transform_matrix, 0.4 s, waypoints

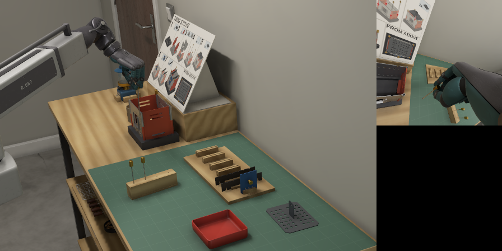R 687 68 263, -1 0 -100, 52 -85 0, 0, tips 16 41 121, 24 62 123, 7 49 121, -8 29 64, -18 31 57. Base. Camera -549 -1551 964, 61 68 -39, 71 -69 -9
matrix: 0.852 0.524 -0.007 0.687 0.524 -0.852 -0.003 0.068 -0.008 -0.001 -1.000 0.263; gripper: 0.000; thumb: 0.016 0.041 0.121; index: 0.024 0.062 0.123; middle: 0.007 0.049 0.121; ring: -0.008 0.029 0.064; little: -0.018 0.031 0.057
base: 0.000 0.000 0.000

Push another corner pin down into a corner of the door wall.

matrix: 0.546 0.838 -0.002 0.759 0.838 -0.546 0.004 0.186 0.002 -0.004 -1.000 0.297; thumb: 0.016 0.050 0.117; index: 0.022 0.055 0.121; middle: 0.006 0.046 0.120; ring: -0.009 0.029 0.062; little: -0.017 0.031 0.057
